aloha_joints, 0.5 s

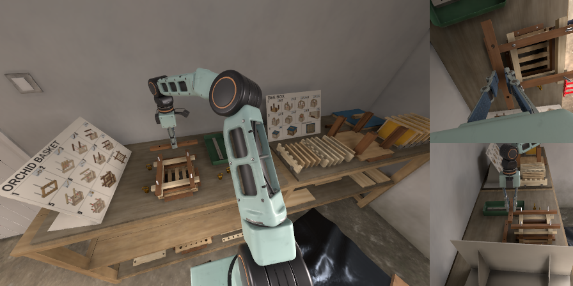R joints 4 43 41 71 -28 76 -56, 588 195 170, 1 0 -100, -100 -3 -1, 19. Torso joints 304. Base. Camera 3 116 630, 75 -17 -64, -22 -98 0
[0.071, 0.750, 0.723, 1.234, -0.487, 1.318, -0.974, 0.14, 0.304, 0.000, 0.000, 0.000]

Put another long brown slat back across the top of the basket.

[0.098, 0.646, 0.748, 1.420, -0.442, 1.250, -0.914, 0.00, 0.304, 0.000, 0.000, 0.000]
